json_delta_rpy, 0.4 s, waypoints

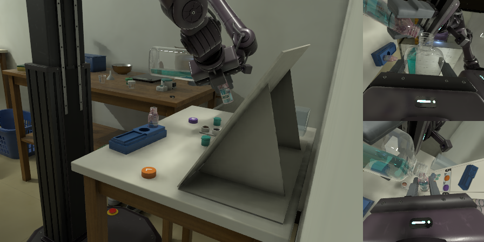R 415 104 147, -2 79 -61, 85 33 40, 26. L 334 88 192, -12 -99 0, 0 0 100, 82. Base. Camera 691 -599 289, -47 83 -31, 86 51 5

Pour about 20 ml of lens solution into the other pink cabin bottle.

{"right": {"position": {"x": 0.1, "y": 0.0, "z": 0.0}, "grip": 0.00}, "left": {"position": {"x": -1.4, "y": 0.0, "z": -2.1}, "rotation": {"roll": 0.6, "pitch": -4.3, "yaw": 0.0}, "grip": 0.66}, "base": {"forward": -0.1, "left": 0.0, "turn_left": 0.0}}
